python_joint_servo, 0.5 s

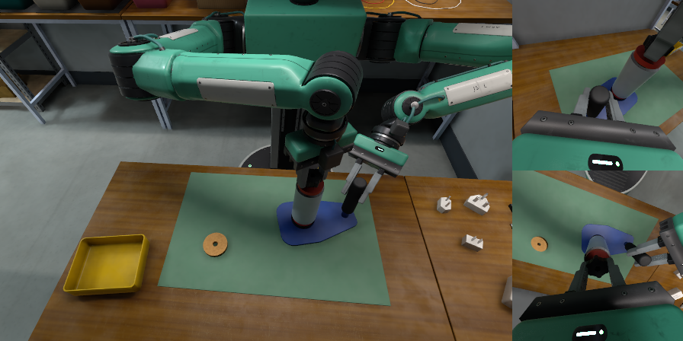R joints 107 14 -86 83 -74 99 -136, 582 17 191, 0 0 -100, -47 88 0, 36. L joints 113 53 -112 132 46 -45 -110, 567 119 115, 69 -45 -57, -54 -84 0, 30. Torso joints 540. Base. Camera 910 -55 621, -61 -7 -79, -8 100 -3
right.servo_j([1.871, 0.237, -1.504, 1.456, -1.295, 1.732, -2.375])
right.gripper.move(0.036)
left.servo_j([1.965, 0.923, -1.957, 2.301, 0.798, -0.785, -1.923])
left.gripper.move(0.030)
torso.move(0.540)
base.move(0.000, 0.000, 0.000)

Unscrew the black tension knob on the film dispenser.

right.servo_j([1.855, 0.230, -1.483, 1.451, -1.314, 1.757, -2.643])
right.gripper.move(0.053)
left.servo_j([1.966, 0.925, -1.957, 2.301, 0.803, -0.778, -1.926])
left.gripper.move(0.016)
